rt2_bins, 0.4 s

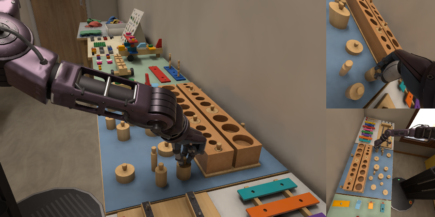R 247 -543 54, 0 0 -100, 100 0 0, 5, tips 12 28 104, 21 46 106, 5 46 105, -8 34 53, -18 33 48. Base. Camera -116 -827 423, 64 62 -45, 70 -72 -1

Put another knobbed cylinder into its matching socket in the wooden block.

0 130 129 146 128 128 128 255 128 128 128 128 128 128 128 128 128 128 128 126 128 128 126 128 128 128
